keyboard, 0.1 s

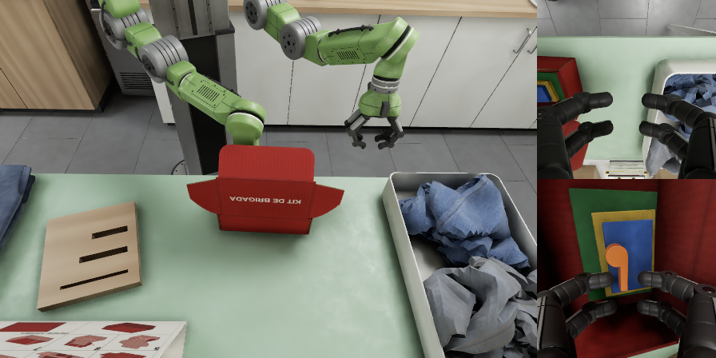R -38 743 506, -1 97 -22, -4 -22 -97, 24, tips 18 -20 130, 18 20 131, -18 19 131, -18 -20 131. L 272 601 596, 0 97 -24, 100 0 -2, 30, tips 18 23 131, 18 -23 130, -18 -23 130, -18 23 131. Base. Camera 1590, 2 78 62, 100 -3 0

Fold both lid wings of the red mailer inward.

R> a3 r20 w2
